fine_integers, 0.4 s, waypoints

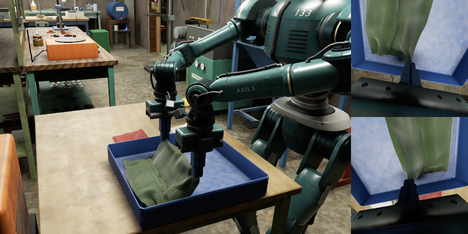R 502 -72 88, 1 -1 -100, 100 -6 1, 2. L 517 158 88, 2 0 -100, -100 9 -2, 2. Base. Camera 891 757 518, -43 -83 -37, -89 45 2
50156,-7187,8769,22768,21453,-2,216,51702,15756,8771,-21130,23055,-137,236,0,0,0

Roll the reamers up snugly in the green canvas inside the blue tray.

52884,-7347,11266,22755,21665,-181,313,54385,15555,11212,-21272,23093,62,348,-30,-91,11
